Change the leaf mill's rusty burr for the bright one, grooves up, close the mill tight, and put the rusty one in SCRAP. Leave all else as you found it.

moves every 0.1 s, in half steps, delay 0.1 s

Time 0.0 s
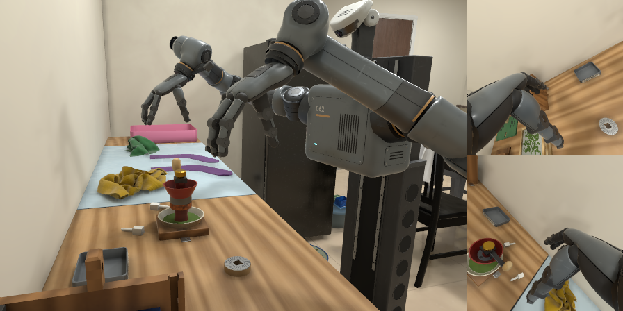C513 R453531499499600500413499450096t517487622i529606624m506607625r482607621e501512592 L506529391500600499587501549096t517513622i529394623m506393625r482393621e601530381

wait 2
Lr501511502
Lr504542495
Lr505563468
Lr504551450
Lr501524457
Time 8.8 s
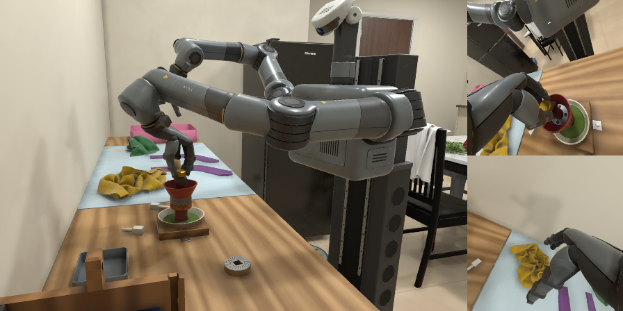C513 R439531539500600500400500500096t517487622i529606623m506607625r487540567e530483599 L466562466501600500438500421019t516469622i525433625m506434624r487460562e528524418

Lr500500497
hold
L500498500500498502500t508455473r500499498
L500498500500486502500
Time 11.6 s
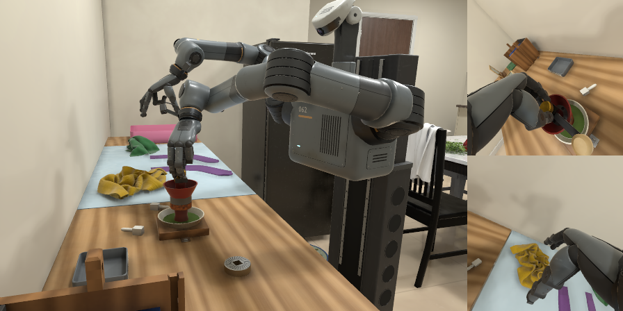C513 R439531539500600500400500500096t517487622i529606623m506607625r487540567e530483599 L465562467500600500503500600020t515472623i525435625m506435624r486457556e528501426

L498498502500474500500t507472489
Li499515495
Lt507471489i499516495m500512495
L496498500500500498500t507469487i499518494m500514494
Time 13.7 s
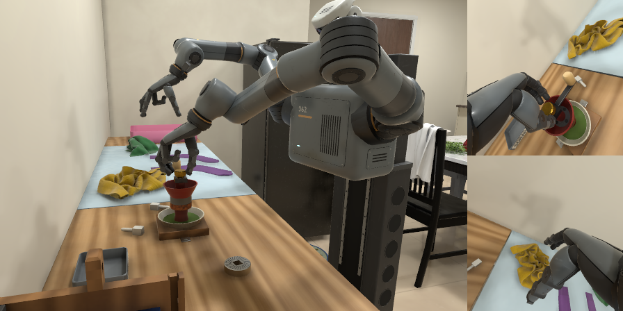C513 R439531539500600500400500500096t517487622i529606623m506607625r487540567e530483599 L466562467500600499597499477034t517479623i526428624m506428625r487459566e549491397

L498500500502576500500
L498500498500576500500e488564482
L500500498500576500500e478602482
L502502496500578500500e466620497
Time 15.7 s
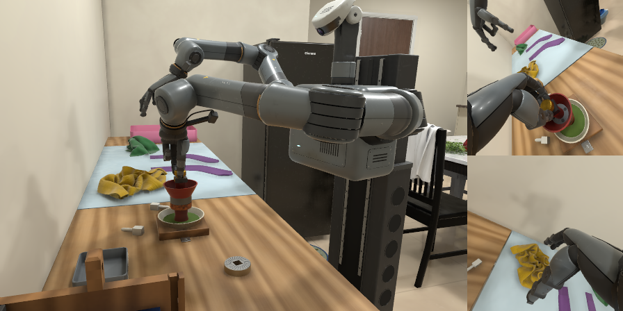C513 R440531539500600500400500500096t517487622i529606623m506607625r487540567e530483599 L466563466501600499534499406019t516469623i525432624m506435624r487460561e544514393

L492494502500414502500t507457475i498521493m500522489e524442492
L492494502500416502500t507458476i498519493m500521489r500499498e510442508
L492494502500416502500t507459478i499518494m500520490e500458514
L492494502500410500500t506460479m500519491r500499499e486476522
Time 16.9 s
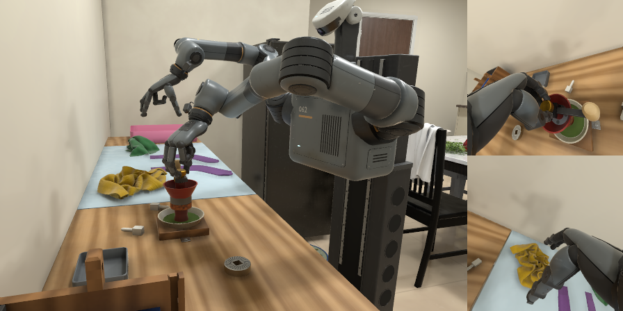C513 R440531540500600500400500500096t517487622i529606623m506607625r487540567e530483599 L466562467500600501552499585019t514470623i525433623m506435624r486457556e532497416

L496498498498412498500t509461480e490462600
L496498498498440498500t506475490i499509497m500512495e497480570
Lt501496499i500502499m500503499
L496498498500504500500t500501500i500499500m500499500
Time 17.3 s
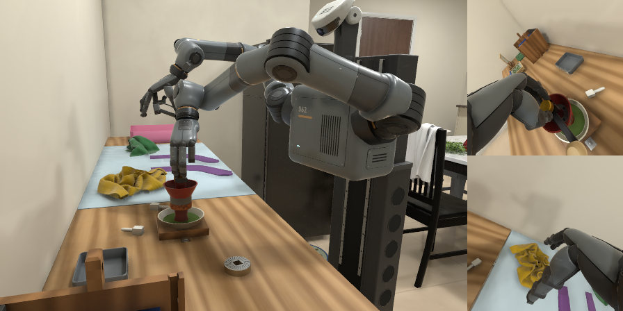C513 R439531540500600500400500500096t517487622i529606623m506607625r487540567e530483599 L466562467500600500489500599019t515470623i525433623m506435624r486457556e529490436

L496498498500534500500t500501500i500499500
L496498498500562500500t500501500i500498501m500499500
L498496498500592502500t500501499i500497500m500499499e529464440
L500496500500610502500t501507500i501494501m500495500r500501503
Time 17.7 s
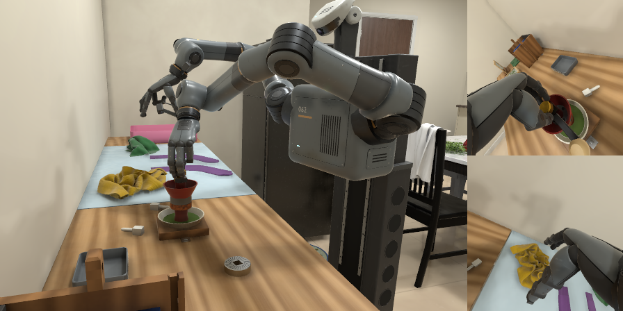C513 R439531539500600500400500500096t517487622i529606623m506607625r487540567e530483599 L465562467500600500511500599025t514474623i526431624m506432625r486457556e531488433

L502496498498616502500t502506500r500502506
L502500496498618500500i500498501r500502508e550490407
L500500498500618500500t501501500i500501500m500499500
L500500498500618500500t501499500i500502500r500500504e551514411
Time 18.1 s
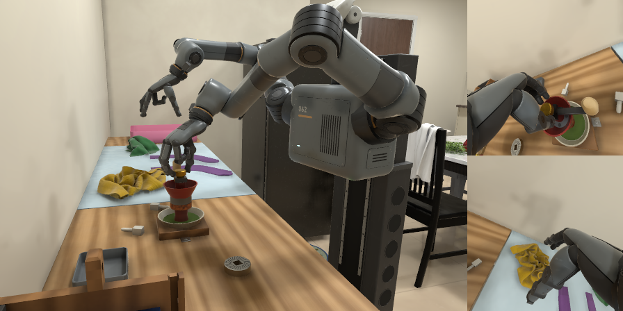C513 R439531539500600500400500500096t517487622i529606623m506607625r487540567e530483599 L465562467500600500581500559037t516480623i526426625m506427624r487460562e540482415

L500500498500614500500i500502500m500501500
L502500496500608502500r500500502e537510449
L500500496502592502500
L498498498502576500500
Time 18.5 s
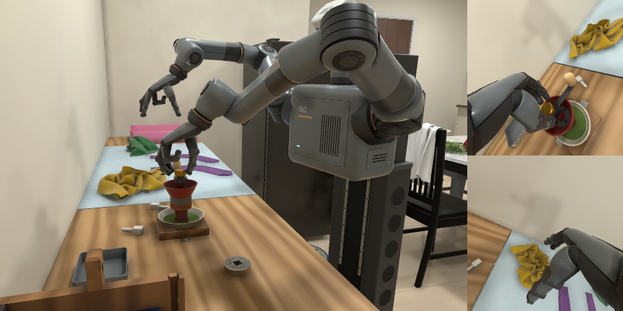C513 R439531539500600500400500500096t517487622i529606623m506607625r487540567e530483599 L466562467501600499598499479035t517479623i526428625m506428624r487460566e549485400

L498500500500570500500
L498500500500572500500e489574468
L500500498500574500500e479622462
L500500494500578500500e470634480
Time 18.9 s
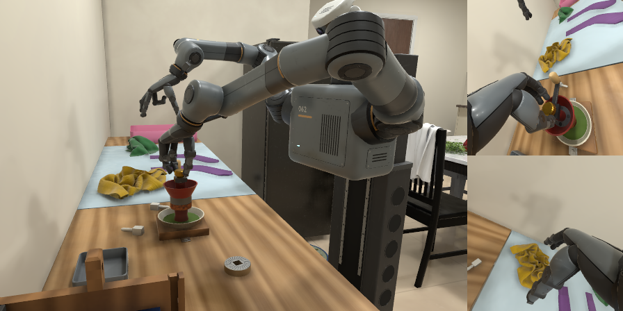C513 R439531540500600500400500500096t517487622i529606623m506607625r487540567e530482599 L466562467500600500572500431034t517479623i526428625m506428624r487460567e550493395

L500500494500590500500e460614511
L500502498500604500500
L502502502500612500500
L502502502500616500500i500501500m500501500
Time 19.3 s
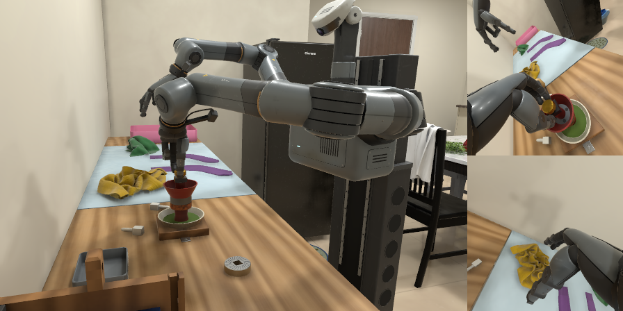C513 R439531539500600500400500500096t517487622i529606623m506607625r487540567e530483599 L466562466500600500515500401034t517479623i526428625m506428624r487460567e541516396

L502504500500602500500t500495500i500505500m500505500
L502502502498580500500t500489500e457490585
L502500500496548500500i500505500m500505500
Lt500497500i500499500m500505500
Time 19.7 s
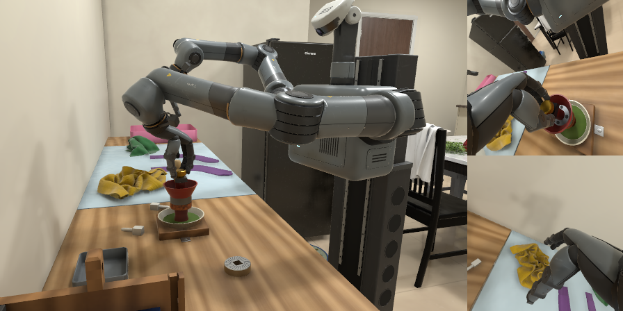C513 R439531539500600500400500500096t517487622i529606623m506607625r487540567e530483599 L466562467500600502445501416026t517475623i525431625m506432624r487460567e529520414

L500500500498504500500i500502500m500501500
Lt502478493i499512497m500510496r500500498
L500500498t504463483i498521493m500517491r500500497
Lm500517492
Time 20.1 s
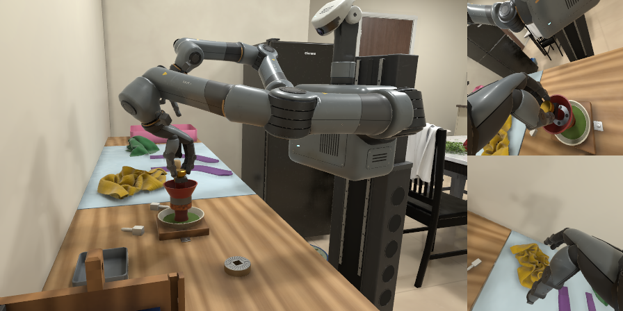C513 R439531539500600500400500500096t517487622i529606623m506607625r487540567e530483599 L466562467500600500438501422022t517472623i525433625m506434625r487460566e528519418

L500498500500480500500t505463483i498521493m500519492r500500497
L500498500498452500500r500500497
L500496500498420502500t506460480i498523491m500521490r500500497e543498417
L498496498498398502500r500500497
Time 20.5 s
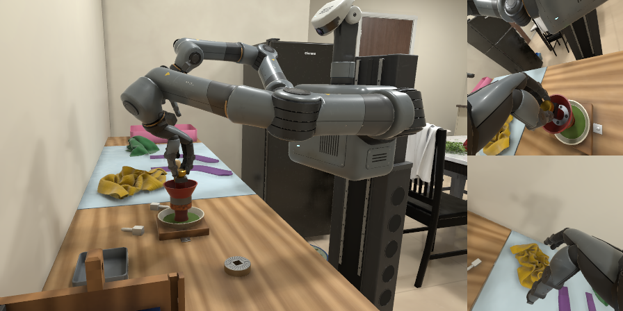C513 R439531539500600500400500500096t517487622i529606623m506607625r487540567e530483599 L466562467501600500452500413019t517470623i525434625m506435624r487460562e530519412

L496496498500388500500t506459479r500500497e568478409
L494496500500386500500t506461481i498522492m500520491e563454429
L494494500502394502500t505464483i498521493m500518492r500499498e557430451
L494494500502404502500t505465484i498519493m500517492
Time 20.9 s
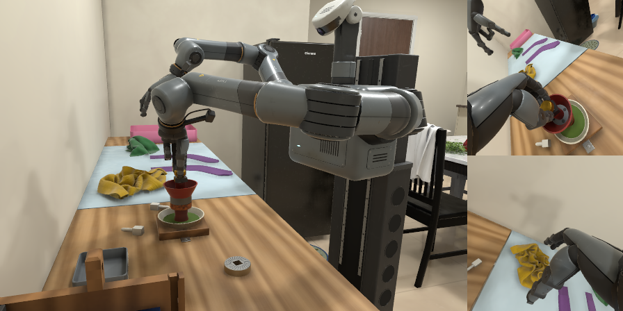C513 R440531539500600500400500500096t517487622i529606623m506607625r487540567e530483599 L467562467501600499528498404019t517470623i525434625m506435624r487460559e543514395

L492494500500412502500t504468486i499517494m500515493r500499499
L492494500500416502500t504470488m500514494r500499499e516440504
L492494500500418502500i499516495r500499499e506452512
L492494498500416502500i499515495r500499499
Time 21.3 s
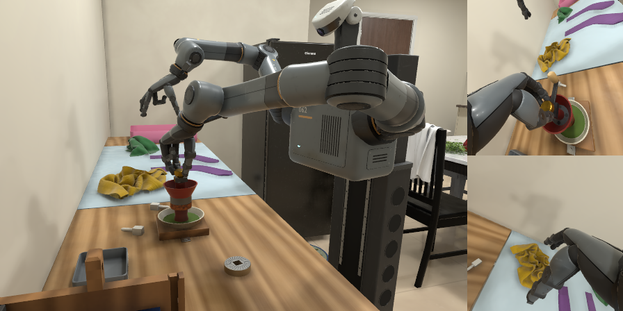C513 R440531539500600500400500500096t517487622i529606623m506607625r487540567e530483599 L467562467501600500581499441019t517471623i525434625m506436624r487458557e550500391

L492496500498404502500
L492496500498390500500t503470488m500512494e459482549
L492496500500384500500m500512495e449478569
L492496500498382502500t504468487m500513494e445482581
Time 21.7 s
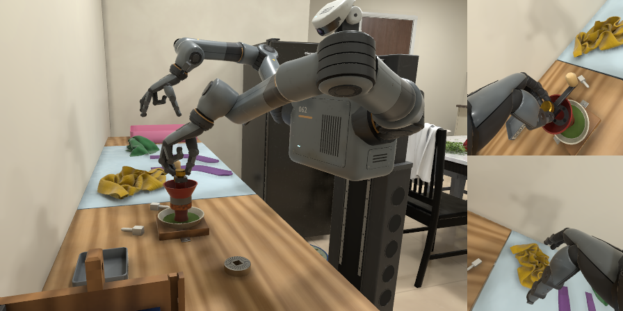C513 R440531539500600500400500500096t517487622i529606623m506607625r487540567e530483599 L467562467501600501600499507020t517472623i525435624m506436624r486457556e545496398

L494496498498380500500t505467486e442490593
L494496498498380500500
L496498498498382498500t506466486i499515495m500514494e452508597
L498500498496384498500t507466486e466488609
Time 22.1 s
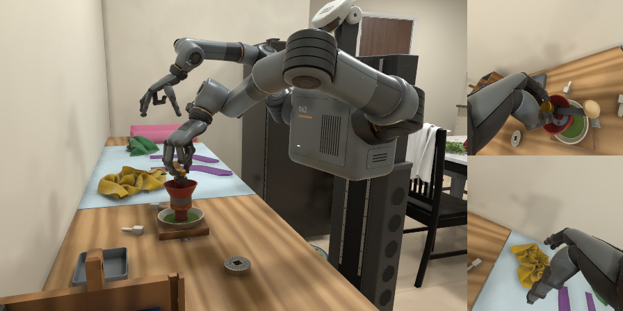C513 R440531540500600500400500500096t517487622i529606623m506607625r487540567e530483599 L466562467500600501559499581020t515472623i525436624m506436624r486457556e534494415

L498498500496402498500e482474602
L500498500498426498500t506472489i499512496m500512495e493476582
L500500500500460500500t502489497i500505498m500505498
L500500500500492500500t499501500i500501500m500501500
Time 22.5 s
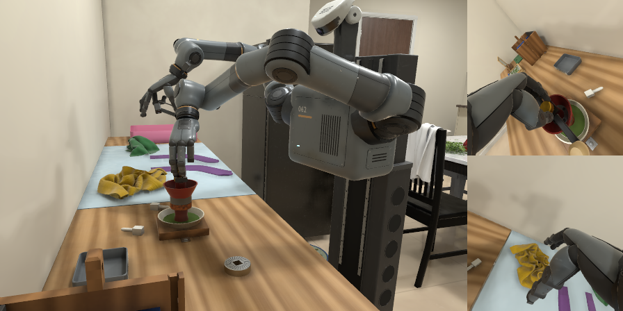C513 R439531540500600500400500500096t517487622i529606623m506607625r487540567e530483599 L465561467500600500492500600020t515471623i525435624m506435624r486457556e529491435

L498498500500524500500t499502500i500499500m500499500e508486492
L498498500500552500500t500502500i500499500m500499500
L498498500500580502500t500502500i500498500m500498500
L498498500500602502500t500505500i500496500m500496500r500500501e533470427
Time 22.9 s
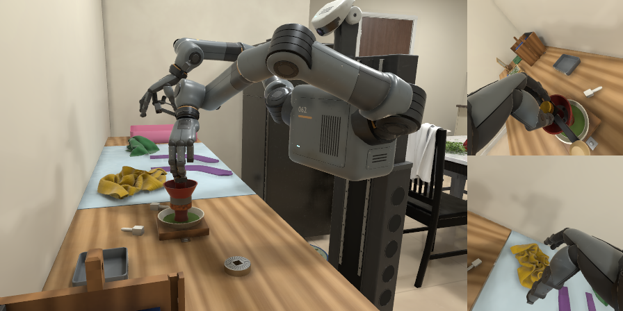C513 R439531539500600500400500500096t517487622i529606623m506607625r487540567e530483599 L465561467500600500505500600025t515474623i525433624m506433625r486457556e531488434

L500498498500614502500t501506500i500495500m500494500r500501505
L502498498500618502500t502505500m500496500r500503506e548484407
L502498498500618502500t502501500m500499500r500502507
L500498498500616500500t501499500r500501505e552510409
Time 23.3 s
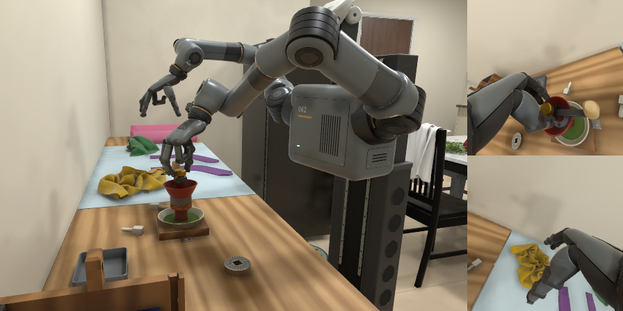C513 R439531539500600500400500500096t517487622i529606623m506607625r487540567e530483599 L465561467500600500576500565035t516480623i526429624m506427625r487459561e539483416

L500500498500614500500t500498500r500500504
L500500498500612500500e543518437
L500500496502600502500e533502465
L498498496502582502500
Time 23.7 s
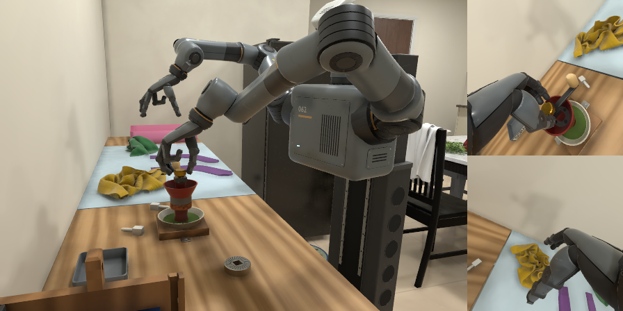C513 R439531539500600500400500500096t517487622i529606623m506607625r487540567e530483599 L466562467501600499599499486034t517479623i526428624m506428625r487460566e549486400

L498498498502572500500
L498500500502570500500e491566470
L498500498500574500500e481610462
L500502494500578500500e470630476
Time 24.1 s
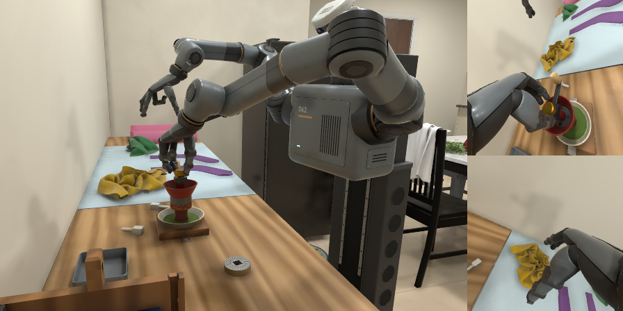C513 R439531540500600500400500500096t517487622i529606623m506607625r487540567e530483599 L466561467500600500575500434034t517479623i526428624m506428625r487460567e550491395

L500500494500586500500e460624503
L500502498500598500500
L500502500500610500500
L502502502500616500500
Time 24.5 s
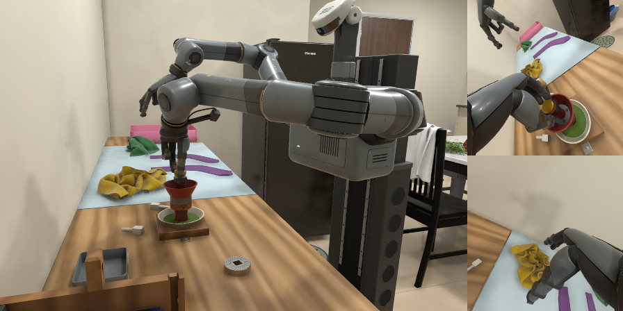C513 R439531539500600500400500500096t517487622i529606623m506607625r487540567e530483599 L466561466500600500521500402034t517479623i526428624m506428625r487460567e542516395

L502502502500608500500t500496500i500505500m500505500
L502502502498588502500t500490500i499510500e449492589
L502500502498556502500i500504500m500505500
Lt500496500i500499500m500505500
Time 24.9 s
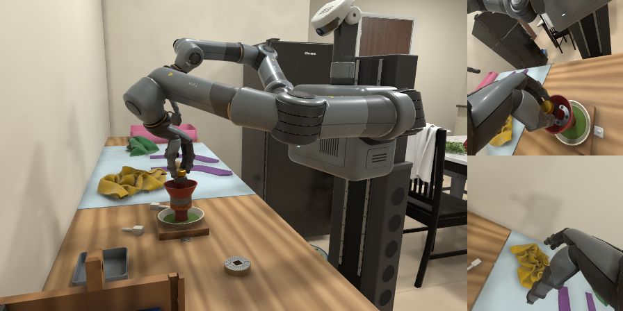C513 R439531540500600500400500500096t517487622i529606623m506607625r487540567e530483599 L466562467500600501448501415026t517475623i525432625m506432625r487460567e530520413

L500500498498492500500t500502500m500505500
L498500498498462500500t502482495i499511498m500507497r500500499
L498498498498434500500t504465486i498520494m500515493r500500497
L498498498498406500500t506458479i498524491m500519490e549490413
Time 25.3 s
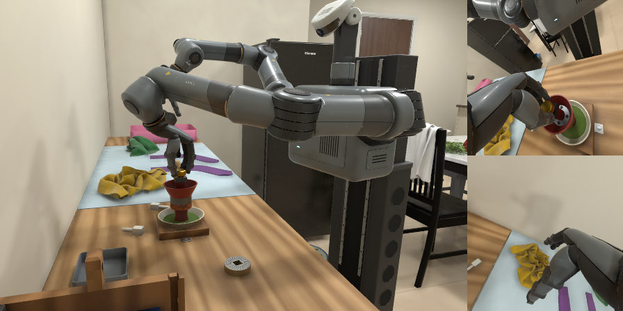C513 R439531540500600500400500500096t517487622i529606623m506607625r487540567e530483599 L466561467500600500449500414022t517472624i525432625m506435625r487460566e530519413

L498496498498390500500t506456476i498526490m500520489r500500497
L498496498500386500500t507454473i498528488m500522488r500500497
L496494500500390502500t506457476i498527489m500521489r500500497e559442443
L494494500500402502500t506460478i498525490m500519490r500500497e547424467
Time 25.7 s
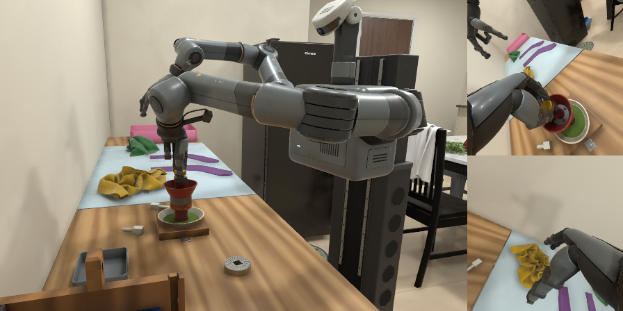C513 R440531539500600500400500500096t517487622i529606623m506607625r487540567e530483599 L466562467501600499522499402019t516469623i525433625m506435624r487460562e542516395

L494494500502412502500t505463482i498522492m500517492r500500497
L492494500500416502500t504469487i498519494m500514494e520438500
L492494500500418502500t504471488i499518494m500512494r500499498e508446512
L492494500500418502500t504472489i499516495m500511495
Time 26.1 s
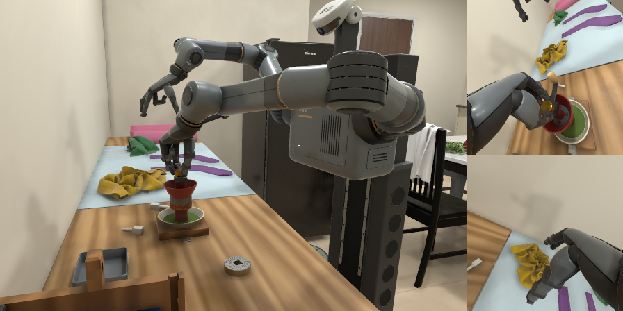C513 R440531539500600500400500500096t517487622i529606623m506607625r487540567e530483599 L467562467501600500578499437019t516471623i525433625m506436624r487460559e550502391

L492496500500408502500t504473490m500510496r500499499
L492496500498394500500r500499499
L492496500498384500500t504469488i499516495m500511495r500499499e451478563
L492496500498380502500t505467487r500499499e445476581
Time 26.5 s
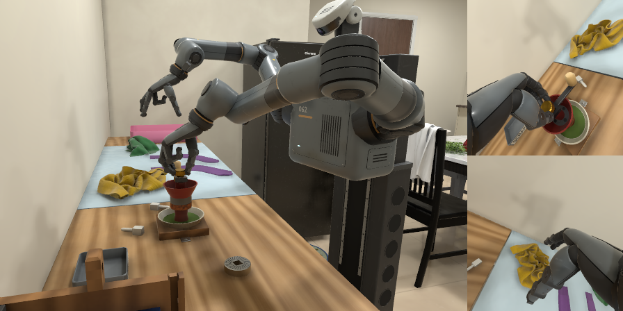C513 R440531539500600500400500500096t517487622i529606623m506607625r487540567e530483599 L467562467501600501600499500020t516472623i525434625m506436624r487458557e546497396

L494496500498380502500e442484591
L494496500498382500500
L494498500498382498500e450506597
L496498500496382498500e464482613
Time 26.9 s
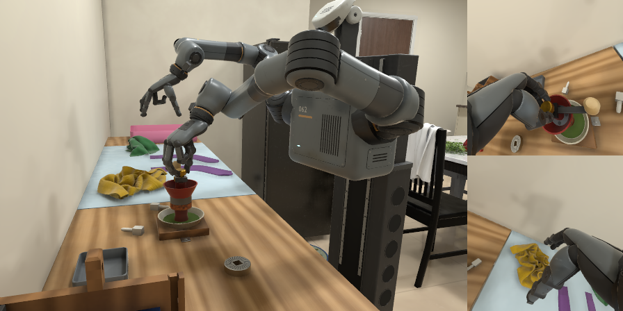C513 R440531540500600500400500500096t517487622i529606623m506607625r487540567e530483599 L466562467500600501564499577020t515472623i525435624m506436624r486458557e535495413

L498500500496396498500e482460616
L498498500498418500500e490472592
L498498500498448500500
hold
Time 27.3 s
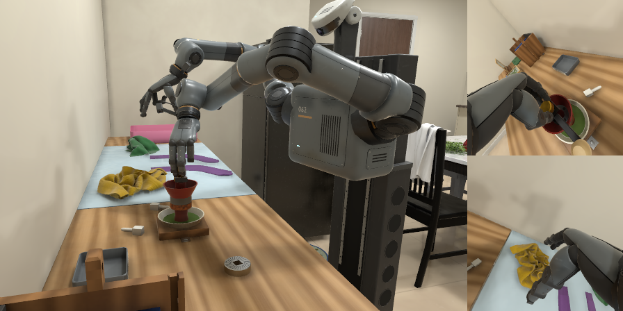C513 R439531540500600500400500500096t517487622i529606623m506607625r487540567e530483599 L466561467500600500495500600020t515471623i525434625m506435624r486458556e530490434

L498500498500494500500
Lt507469487i499517494m500513494
Lt507470488i499516495m500512495
L498500498500518500500t503485496i499508498m500506498
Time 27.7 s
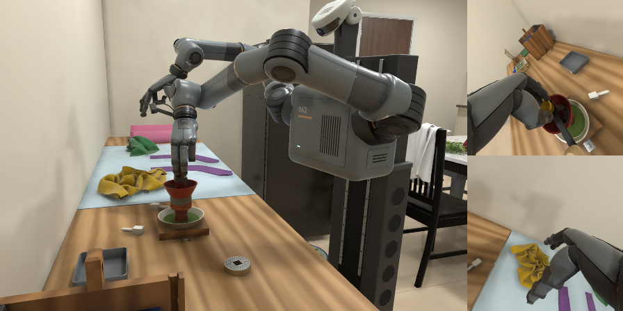C513 R439531540500600500400500500096t517487622i529606623m506607625r487540567e530483599 L466561467500600500485500599020t515471623i525434625m506435624r486458556e529491437

L498498500500546500500t499500500i500500501m500500501
L496498500500576500500t499501500i500499500m500499500e521472454
L496498498500600502500t499501500i500499500m500498500
L498498498500614502500t500501499i500498499m500498499e541470417
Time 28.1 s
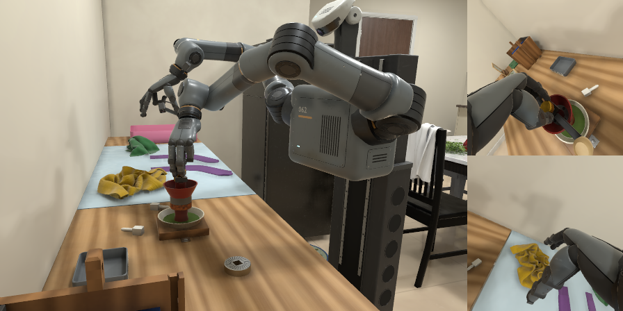C513 R439531539500600500400500500096t517487622i529606623m506607625r487540567e530483599 L466561467500600500516500599023t515473624i525433625m506433625r486458556e531488431

L500498500500618502500t500502499i500496499m500498499
L500498498500618502500t501505499i500495500m500495500r500501504
L500500496500616500500i500497500m500496500r500501505e552508407
L500500496500616500500t502503500r500501505
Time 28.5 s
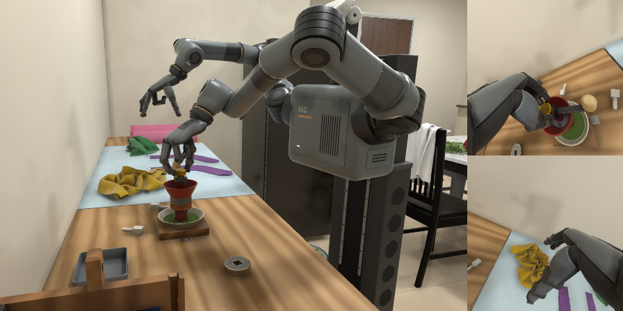C513 R439531540500600500400500500096t517487622i529606623m506607625r487540567e530483599 L465561467500600500585500553031t515477623i526429624m506430624r487458557e541484412

L500498498500614502500t501500501r500501505e547518429
L500500498500604502500r500501505e537504457
L500500498502586502500
L498496498502574500500t500499500m500500501r500500502
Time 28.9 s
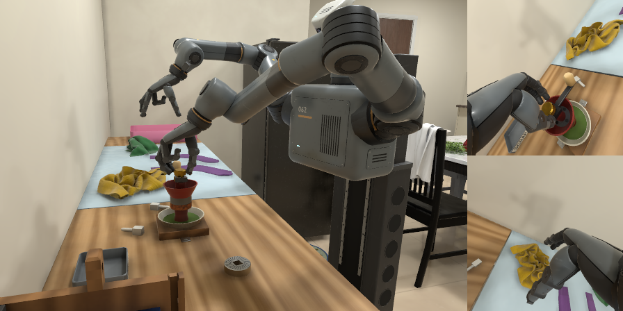C513 R439531539500600500400500500096t517487622i529606623m506607625r487540567e530483599 L466562467500600499596499474035t517480624i526428625m506428624r487460564e550486399

L498498498500572500500r500500501e494546478
L498500498500574500500e483592468
L500502496500578500500e474624472
L500502496500582500500e464628495
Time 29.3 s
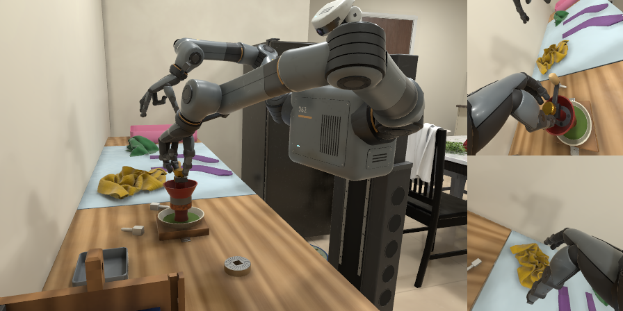C513 R439531540500600500400500500096t517487622i529606623m506607625r487540567e530483599 L466561467500600500568500427034t517479624i526428625m506428625r487460566e549497393

L502502496500594500500
L502502498500608500500
L500500502500616500500
L500502504500612500500t500496500i500503500m500504500
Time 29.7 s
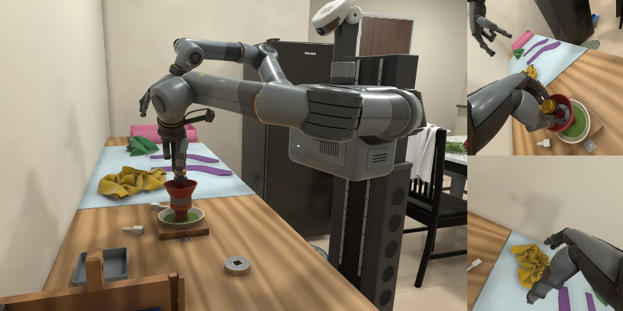C513 R439531539500600500400500500096t517487622i529606623m506607625r487540567e530483599 L466561466500600500507500400034t517479624i526428625m506428625r487460566e540517397

L502502502500594500500t500495500i499508500m500506500
L502500502498568502500t500495500i499507500m500506500
L502498500t500495500i500502500m500506500
L500500498496500500500t500500499i500501500m500502500
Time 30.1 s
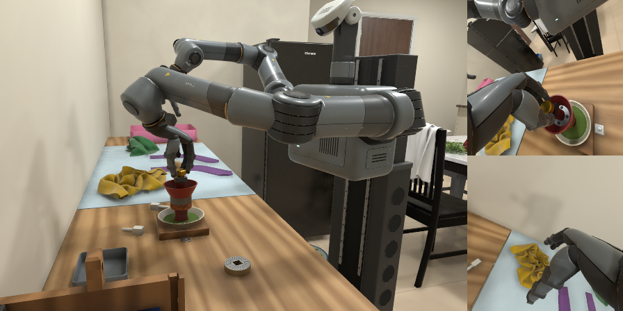C513 R439531540500600500400500500096t517487622i529606623m506607625r487540567e530483599 L466561467500600502442501419025t517475624i525433625m506433625r487460566e529520415

L500500496498470500500t502479494i499511497m500510496r500500499e513494468
L500498498498444500500t504465486i498519494m500517492r500500497
L498496496498414500500t505462483i498522492m500519490
L498496498498392500500t507459480i498524491m500521489r500500497e562488407
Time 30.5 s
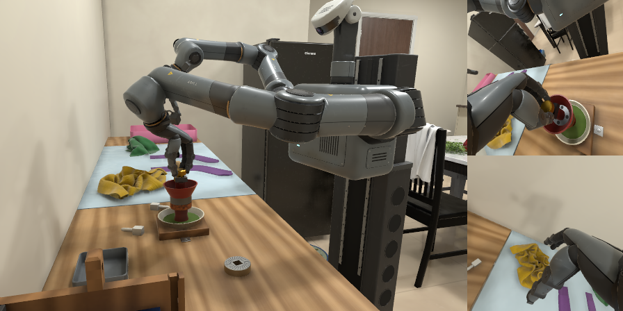C513 R439531540500600500400500500096t517487622i529606623m506607625r487540567e530482599 L466561467500600500457500410021t516472623i525433625m506435625r487460565e531520410

L498496498500384500500t508456476i498527489m500523488r500500497
L498494498500388500500m500523488r500500497e565442433
L496494500500398502500t507459478i498526490m500521489r500500497
L496494500500408502500t506462481i498524491m500519490r500500497e538430479
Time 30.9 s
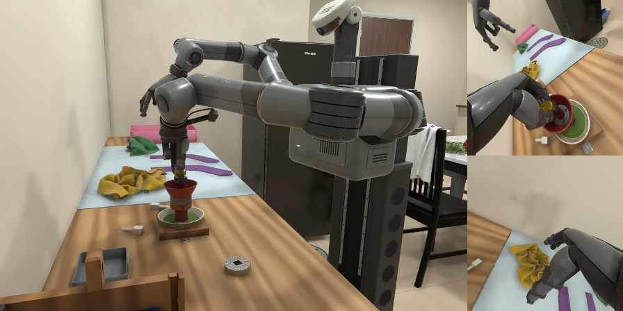C513 R439531539500600500400500500096t517487622i529606623m506607625r487540567e530483599 L466562467501600499535499406019t516470623i525433625m506436624r487460561e544514393

L496494500502414502500t506466485i498520493m500515493
L496494502500416502500t505470488i499518494m500513494r500499498e514442506
L496494502500416502500t505473490i499516495m500511495
L496494504500410502500t504475491m500509496r500499499
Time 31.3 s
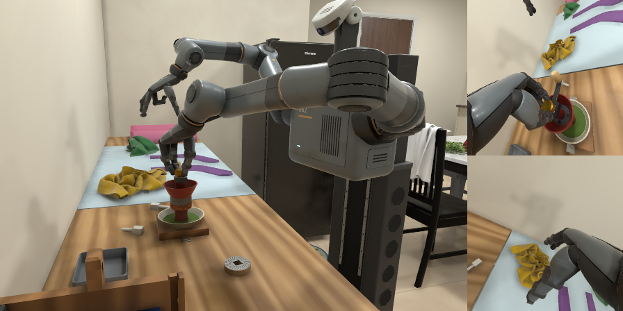C513 R440531539500600500400500500096t517487622i529606623m506607625r487540567e530483599 L466562467501600500585499447019t516471623i525433625m506438624r487459558e550501391

L496496504500398500500t504476491i499515495m500508496r500499499e467482539
L494496504500386500500t504477491i499514495r500499499
L494496504498382500500t504474491i499514495r500499499e445480575
L496496504498382500500t506466486i499517494m500511495
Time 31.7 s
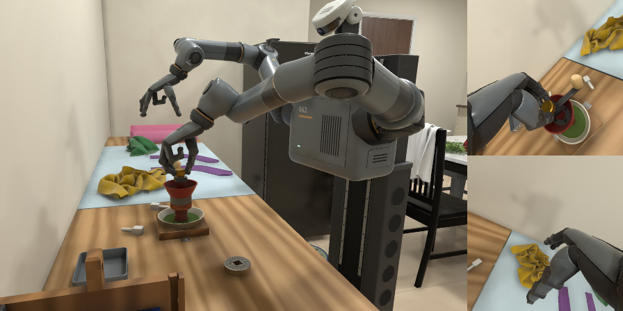C513 R440531539500600500400500500096t517487622i529606623m506607625r487540567e530483599 L466562467501600501598499518020t516473623i525435624m506438623r487458557e544497399

L496496504498380500500t508458480i498520492m500515492e444492595
L494496502498380500500t509456479i498521492m500516492
L496498502498382498500e460486609
L496498502498394498500t512458479e478460616
